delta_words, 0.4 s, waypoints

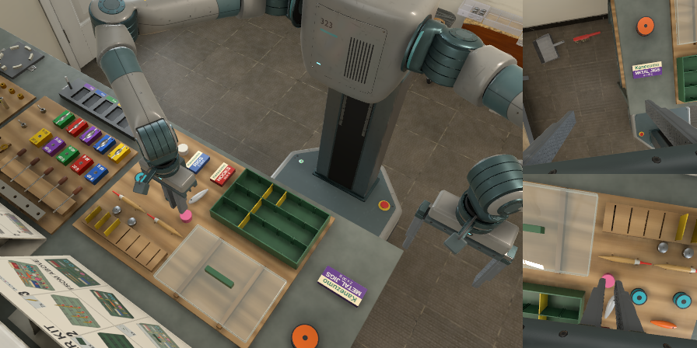R -223 966 584, 1 100 0, -82 1 57, 17. L 333 794 354, 0 100 0, -82 0 57, 128. Base. Camera 1053, -1 82 57, 100 1 0

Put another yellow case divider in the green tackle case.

R left 159 down 15 near 28 tipaway 0 L right 0 tipaway 0 B500500500
